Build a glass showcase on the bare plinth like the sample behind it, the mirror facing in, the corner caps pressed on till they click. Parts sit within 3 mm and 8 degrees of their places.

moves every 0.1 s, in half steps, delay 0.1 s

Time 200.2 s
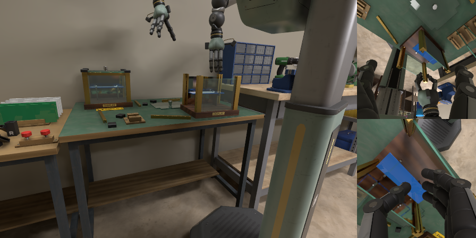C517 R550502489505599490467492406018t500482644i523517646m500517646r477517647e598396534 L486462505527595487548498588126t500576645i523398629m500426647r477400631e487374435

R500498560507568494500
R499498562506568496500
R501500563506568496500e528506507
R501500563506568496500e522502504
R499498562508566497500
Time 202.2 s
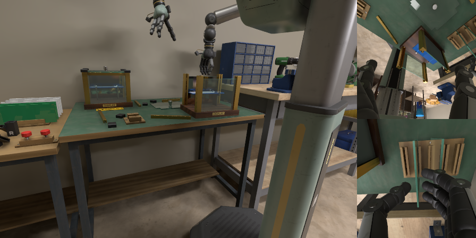C517 R550509555500600499459501591018t500482644i523517646m500517646r477517647e616409540 L486462505527596487548498588126t500576645i523398629m500426647r477400631e487373435

hold
hold
hold
hold
R504510495501500498500
R509522495
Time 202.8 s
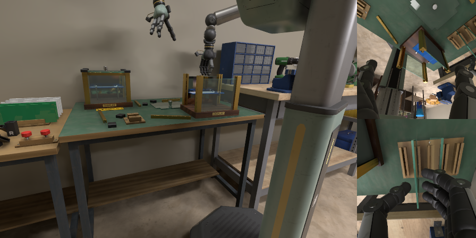C517 R550510555499600500460500591018t500482644i523517646m500517646r477517647e617410541 L486462505527596487548498588126t500576645i523398629m500426647r477400631e487373435

R507532494
R503538495
R500540496
R499538497
R501520498e489508499
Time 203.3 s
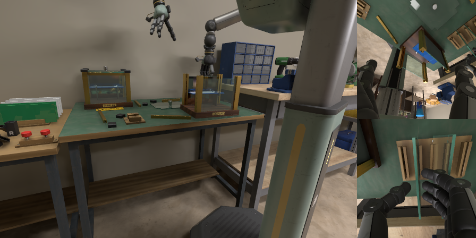C517 R551519554500600500459500591018t500482644i523517646m500517646r477517647e615415541 L486462505527596487548498588126t500576645i523398629m500426647r477400631e487373435

R502504496
hold
hold
R499500497i500499500m500499500r500498499
R499502497t500504500i500496500m500496500r500495499
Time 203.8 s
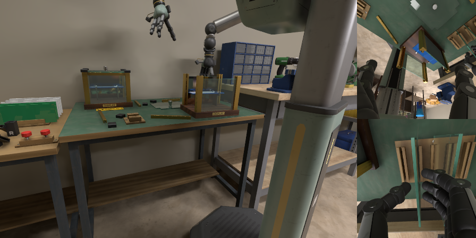C517 R551522554500600500460500591018t500482644i523517646m500517646r477517647e615415541 L486462505527596487548498588126t500576645i523398629m500426647r477400631e487374435

Rr500495500
Ri500496500m500496500
Rt500504500i500495500m500496500r500496500
Rt500504500m500496500r500495500
Ri500495500m500496500r500495500
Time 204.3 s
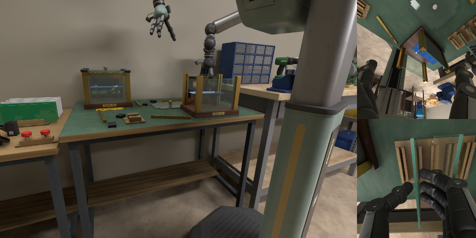C517 R551522555500600500460500591009t500485644i523512646m500512646r477511647e615416541 L486462505527595487548498588126t500576645i523398629m500426647r477400631e487374435

Rt500504500i500495500m500496500r500495500
Rt500504500i500495500m500496500r500495500
Rt500499500i500498500m500495500r500499500
R502494496t500507497i500496498m500497499r500496498
R502472496t500520489i500490494m500491495r500489494
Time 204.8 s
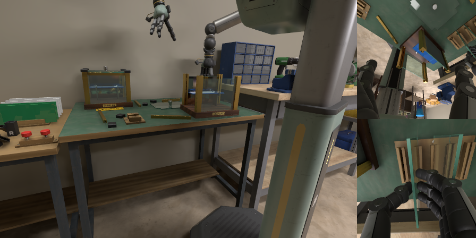C517 R551522555500600500460500591002t500488645i523507647m500507647r477507647e615416541 L486462505527596487548498588126t500576645i523398629m500426647r477400631e487374435

R499446497t500531481i500483491m500485492r500482491
R497418496t500532479i500482491m500483491r500481490
R500404496e509452495
R500394496i500482491e503448493
R497388492500498500500i500481490e502434487
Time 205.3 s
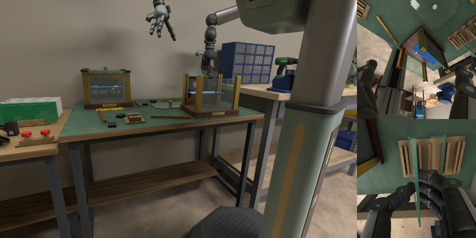C517 R551507554500600500460500591000t500491643i523507646m500506646r477506646e618408540 L486462505527595487548498588126t500576645i523398629m500426647r477400631e487374435

R490396475500488500500m500483491e491428482
R479402455498474499500e483420476
R472420433497462501500e475434477
R463434418496452503500e474452481
R459454410496448503500e467470485
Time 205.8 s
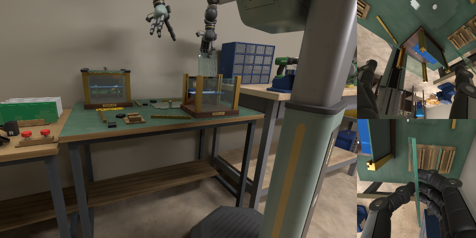C517 R547481546499600499444500583000t500491643i523507646m500506646r477506646e618389535 L486462505527595487548498588126t500576645i523398629m500426647r477400631e487373435

R456466406496446503500e463474485
R455474403496444505500e459478485
R454476405497442505500
R454476401497442505500
R455476399497442505500
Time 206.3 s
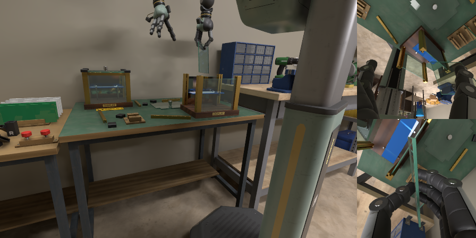C517 R535472521497600496410498543000t500491643i523507646m500506646r477506646e609381531 L486462505527595487548498588126t500576645i523398629m500426647r477399631e487374435

R454478401499442506500t500529481r500481490e448480475
R455478403498442508500e446478470
R455478403498442508500e446480470
R458480407499444506500e444484469
R467490425499456506500e453492473
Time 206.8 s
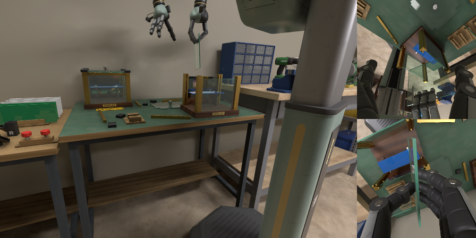C517 R522466494493600493401493489000t500491643i523507646m500506646r477506646e595375524 L486462505527595487548498588126t500576645i523398629m500426647r477399631e487373435

R478500449498472504500e469500485
R491504473499486502500e481504493
R499504493499496502500e494504499
R502504501
R503502499
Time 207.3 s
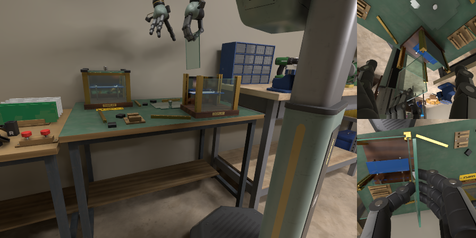C517 R516466481493599491407490465000t500491643i523507646m500506646r477506646e587374519 L486462505527595487548498588126t500576645i523398629m500426647r477399631e487374435

R504500497
hold
R501498498
hold
hold
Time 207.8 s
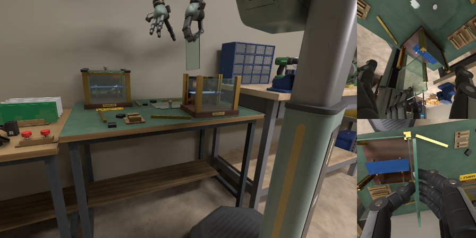C517 R517467482492599491407489465000t500491643i523507646m500506646r477506646e587375520 L486462505527595487548498588126t500576645i523398629m500426647r477399631e487374435

hold
R508508497500500504500
R513518495501500507500
R512514494502498505500
R508506497501498503500
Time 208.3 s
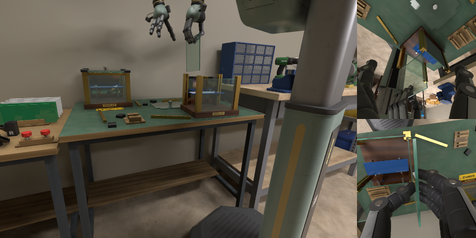C517 R518469481490599491407487465000t500491643i523507646m500506646r477506646e589376521 L486462505527595487548498588126t500576645i523398629m500426647r477399631e487374435

R503508499499500502500
R501512503
R501514503
R499512502502500501500
R503510495504500502500
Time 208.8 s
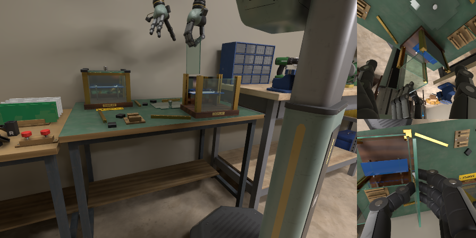C517 R518473482488599491407486465000t500491643i523507646m500506646r477506646e589379523 L486462505527595487548498588126t500576645i523398629m500426647r477399631e487374435

R504508491505500503500
hold
R502498496t500528482m500482490
hold
hold
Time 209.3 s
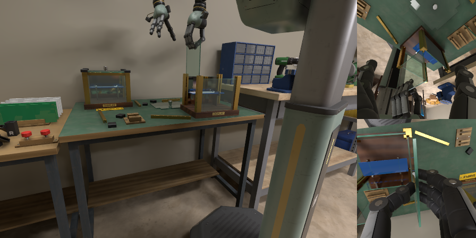C517 R518475481487599493408485464000t500491643i523507646m500506646r477506646e588379523 L486462505527595487548498588126t500576645i523398629m500426647r477399631e487374435

R503516493504500502500
R503538488507500503500
R502560490e471528500
R501572494e471538504
R501578498e472548509
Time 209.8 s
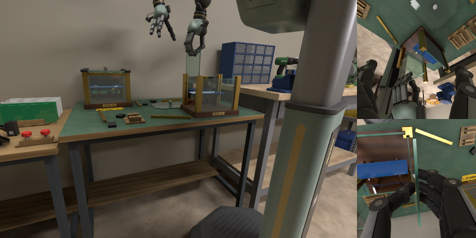C517 R519486480486599496408485464000t500491643i523507646m500506646r477506646e584383523 L486462505527595487548498588126t500576645i523398629m500426647r477399631e487374435

R503580499e472554509
R503580499e474556508
R502580496e475556506
R501570498e479550503
R501554498e486540502
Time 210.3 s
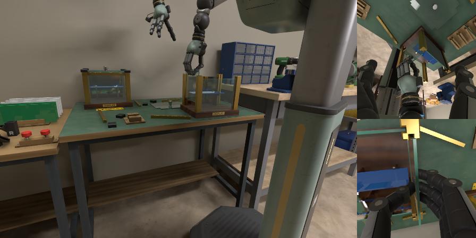C517 R518508480486599496408486464000t500491643i523507646m500506646r477506646e576397524 L486462505527595487548498588126t500576645i523398629m500426647r477399631e487373435

R503538499e492532503
R503526499e495522502
R501512498e497508501
hold
hold
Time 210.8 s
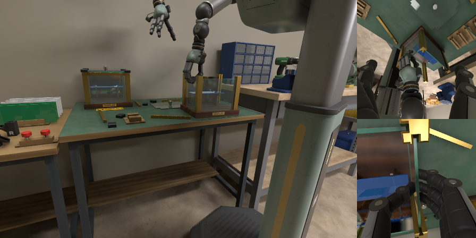C517 R519517480485599496408485464000t500491643i523507646m500506646r477506646e573404524 L486462504527596487548498588126t500576645i523398629m500426647r477399631e487374435

hold
Rt500522488i500485493m500486493r500485493
R501498503t500508497i500495498m500495498r500495498
Rt500499500i500501500m500501500r500501500
hold
Rt500499500r500501500
R502498501i500501500m500501500
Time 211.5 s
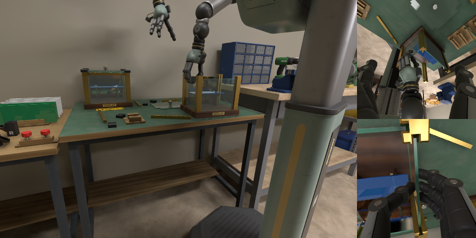C517 R518516480486599496408485464001t500489644i523509647m500508646r477508647e573404524 L486462505527595487548498588126t500576645i523398629m500426647r477399631e487374435

Rt500498500i500503500m500503500r500503500
R501492498t500493500i500509500m500509500r500508500
R502468496t500490500i500507500m500508500r500509500
R504444497500498500500t500493501r500506500
R509436518503488499500t500497501i500502500r500503500
